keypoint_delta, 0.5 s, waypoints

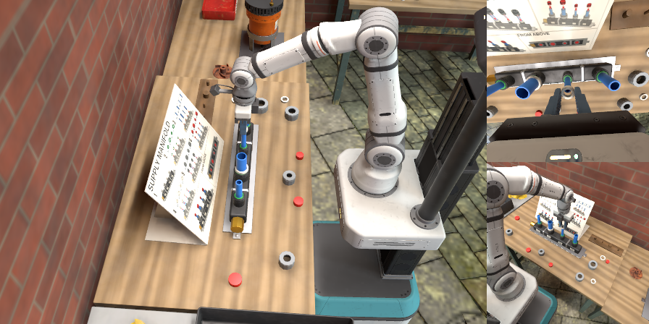R 9 1095 1022, 0 100 0, 7 0 100, 26. Base. Camera 1276, 1 78 63, 100 -1 0

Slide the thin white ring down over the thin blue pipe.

R502542499498500506497500497 B500500500
